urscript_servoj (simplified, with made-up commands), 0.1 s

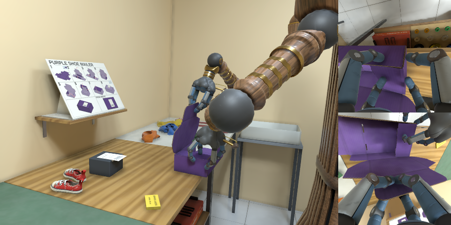R joints 51 56 -82 132 59 -94 26, 570 -66 286, 25 33 -91, 66 63 41, 3, tips 0 -11 177, 10 -1 178, -1 11 178, -10 1 178. L joints 62 61 -124 133 31 -69 31, 474 82 81, 30 -28 -91, -54 74 -40, 76, tips 0 51 177, 49 1 177, 0 -45 176, -50 3 177. Torso joints 402. Base. Camera 206 1183 471, 37 -91 -16, -92 -38 3
right: servoj([0.8902, 0.9742, -1.4381, 2.2957, 1.0263, -1.6406, 0.4505])
right: rq_move(251)
right: set_thumb([0.000, -0.011, 0.177])
right: set_index([0.010, -0.001, 0.178])
right: set_middle([-0.001, 0.011, 0.178])
right: set_ring([-0.010, 0.001, 0.178])
left: servoj([1.0765, 1.0730, -2.1700, 2.3165, 0.5360, -1.2071, 0.5394])
left: rq_move(155)
left: set_thumb([0.000, 0.051, 0.177])
left: set_index([0.049, 0.001, 0.177])
left: set_middle([0.000, -0.045, 0.176])
left: set_ring([-0.050, 0.003, 0.177])
set_torso([0.402])
set_base([0.000, 0.000, 0.0000])

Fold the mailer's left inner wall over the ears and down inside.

right: servoj([0.8906, 0.9725, -1.4385, 2.2958, 1.0259, -1.6388, 0.4518])
right: rq_move(255)
right: set_thumb([0.001, 0.012, 0.160])
right: set_index([-0.020, 0.009, 0.154])
right: set_middle([-0.001, -0.029, 0.145])
right: set_ring([0.029, -0.001, 0.146])
left: servoj([1.0726, 1.0715, -2.1685, 2.3127, 0.5381, -1.2068, 0.5377])
left: rq_move(117)
left: set_thumb([0.000, 0.060, 0.179])
left: set_index([0.062, -0.001, 0.179])
left: set_middle([0.000, -0.066, 0.180])
left: set_ring([-0.064, -0.001, 0.179])
set_base([0.000, 0.000, -0.0003])
